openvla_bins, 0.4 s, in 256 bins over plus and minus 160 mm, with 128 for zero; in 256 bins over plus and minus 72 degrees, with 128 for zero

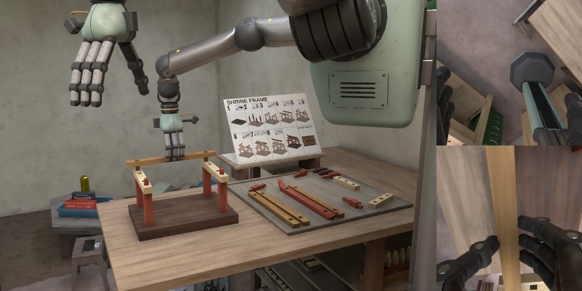R -155 33 1374, 4 98 22, 34 19 -92, 19, tips 0 -19 144, 23 17 146, 0 17 146, -23 17 146. L -179 -95 710, 3 97 24, 46 -23 86, 126, tips 0 76 145, 23 -74 147, 0 -74 147, -23 -74 147. Base. Camera 559, -3 -97 -24

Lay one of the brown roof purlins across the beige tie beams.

128 135 130 128 128 128 8 128 128 128 128 128 128 128 128 128 128 128 128 128 128 128 128 128 128 255 128 128 128 128 128 128 128 128 128 128 128 128 128 128 128
